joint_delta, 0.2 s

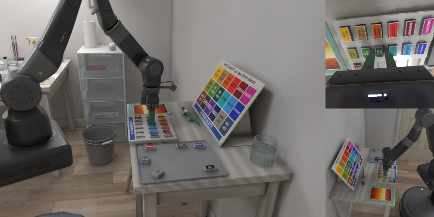R joints 5 42 97 0 40 19, 503 -107 833, 0 0 -100, -41 -91 0, 25. Torso joints 431. Base. Camera 2 -936 1292, 51 77 -39, 83 -55 2

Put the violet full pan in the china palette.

R523485477500538482503 B500500500
